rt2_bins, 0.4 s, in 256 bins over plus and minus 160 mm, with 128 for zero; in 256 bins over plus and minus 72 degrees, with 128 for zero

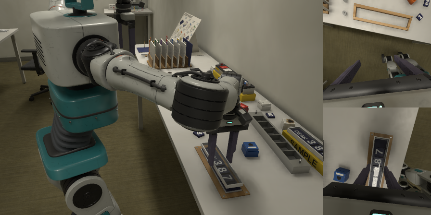R 352 -385 37, -1 0 -100, -94 33 0, 51. L 337 283 244, 0 0 -100, 0 -100 0, 128. Base. Camera -151 -856 568, 46 76 -46, 86 -51 0

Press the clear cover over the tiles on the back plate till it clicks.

0 131 129 124 126 137 128 174 128 128 128 128 128 128 0 128 128 128
